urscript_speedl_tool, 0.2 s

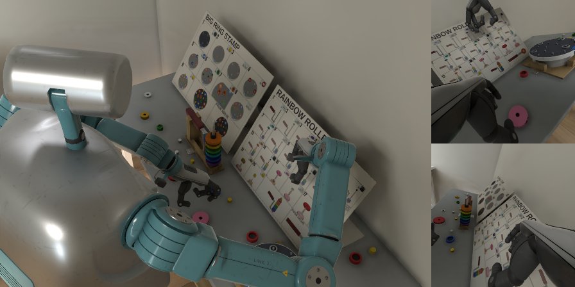R 209 973 844, -31 95 4, 11 0 99, 32, tips 16 14 109, 15 80 109, 7 44 74. L -37 1123 839, 8 95 -29, -96 0 -28, 31, tips 15 -15 108, 16 -79 108, 7 -43 74. Base. Camera 1975, 1 72 69, 100 -1 0

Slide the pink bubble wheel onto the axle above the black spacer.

speedl(in_tool([0.000, 0.000, 0.000, 0.00, 0.00, 0.00]), a=5) # right
rq_move(169) # right
set_thumb([0.000, 0.000, 0.000]) # right
set_index([0.000, 0.000, 0.000]) # right
set_middle([0.000, 0.000, 0.000]) # right
speedl(in_tool([0.012, 0.002, 0.114, -0.07, 0.03, 0.13]), a=5) # left
rq_move(171) # left
set_thumb([0.000, 0.000, 0.000]) # left
set_index([0.000, 0.000, 0.000]) # left
set_middle([0.000, 0.000, 0.000]) # left
set_base([0.000, 0.000, 0.00])
